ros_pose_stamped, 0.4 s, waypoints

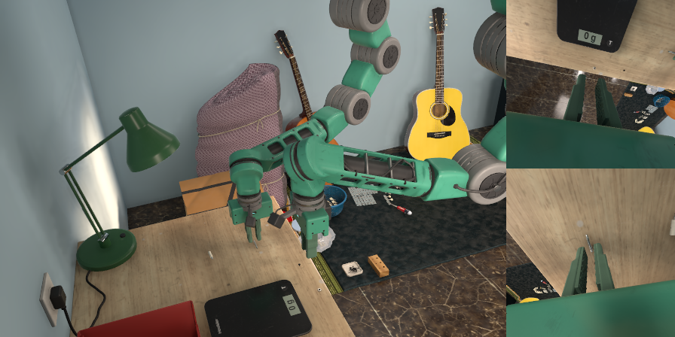R 403 -146 893, 0 0 -100, 99 -17 0, 14. L 375 108 1029, 1 -1 -100, -20 -98 0, 18. Base. Camera 757 773 1721, -32 -79 -52, -90 43 -9
right_pose: {position: {x: 0.4025, y: -0.1463, z: 0.8932}, orientation: {x: -0.764, y: -0.645, z: 0.001, w: 0.001}}
right_gripper: {position: 0.0136}
left_pose: {position: {x: 0.3746, y: 0.1082, z: 1.0290}, orientation: {x: 0.995, y: -0.098, z: 0.007, w: 0.003}}
left_gripper: {position: 0.0184}
base: {forward: 0.0000, left: 0.0000, turn_left: 0.000}

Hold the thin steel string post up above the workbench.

right_pose: {position: {x: 0.4026, y: -0.1465, z: 0.8884}, orientation: {x: -0.768, y: -0.640, z: 0.001, w: -0.001}}
left_pose: {position: {x: 0.3738, y: 0.1079, z: 1.0271}, orientation: {x: 0.995, y: -0.095, z: 0.008, w: 0.004}}
base: {forward: 0.0000, left: 0.0002, turn_left: 0.000}
